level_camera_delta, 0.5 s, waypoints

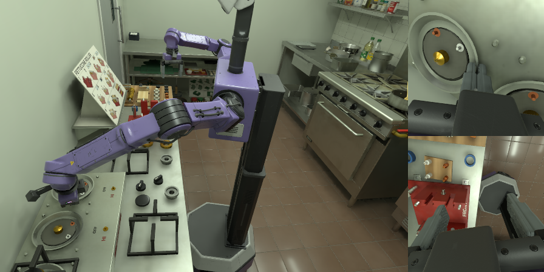R -142 523 1410, 0 100 0, 91 0 42, 94. L -381 687 590, -16 92 35, 37 38 -85, 4. Base. Camera 771, 5 55 83, 100 -9 0

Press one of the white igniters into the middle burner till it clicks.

R500500500 L500501499499500499515
